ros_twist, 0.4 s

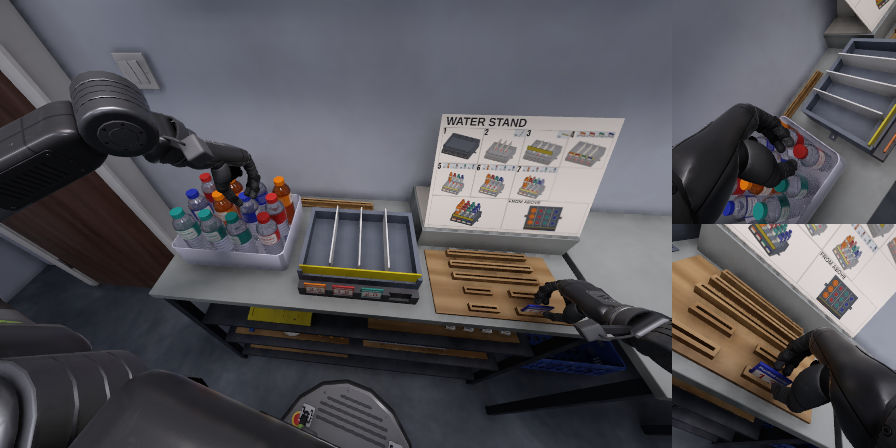R 453 -361 51, 13 3 -99, 97 22 14, 15, tips 15 32 124, 24 62 125, 7 62 125, -10 40 66, -21 39 60. L 370 322 282, 0 0 -100, -98 20 0, 15, tips 15 -32 125, 24 -62 125, 7 -62 126, -10 -40 66, -21 -39 59. Base. Head 19 45. Camera 93 26 587, 63 23 -74, 32 -95 -2

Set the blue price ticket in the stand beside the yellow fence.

right_twist: {linear: {x: 0.000, y: 0.001, z: 0.000}, angular: {x: 0.00, y: 0.00, z: 0.00}}
right_gripper: {position: 0.007}
right_thumb: {thumb_x: 0.000, thumb_y: 0.010, thumb_z: 0.000}
right_index: {index_x: 0.000, index_y: -0.012, index_z: 0.000}
right_middle: {middle_x: 0.000, middle_y: -0.014, middle_z: 0.000}
right_ring: {ring_x: 0.000, ring_y: 0.000, ring_z: 0.000}
right_little: {little_x: 0.000, little_y: 0.000, little_z: 0.000}
left_twist: {linear: {x: 0.000, y: 0.000, z: 0.000}, angular: {x: 0.00, y: 0.00, z: 0.00}}
left_gripper: {position: 0.015}
left_thumb: {thumb_x: 0.000, thumb_y: 0.000, thumb_z: 0.000}
left_index: {index_x: 0.000, index_y: 0.000, index_z: 0.000}
left_middle: {middle_x: 0.000, middle_y: 0.000, middle_z: 0.000}
left_ring: {ring_x: 0.000, ring_y: 0.000, ring_z: 0.000}
left_little: {little_x: 0.000, little_y: 0.000, little_z: 0.000}
cmd_vel: {linear: {x: 0.000, y: 0.000}, angular: {z: 0.000}}
head: {pan: 0.00, tilt: 0.00}
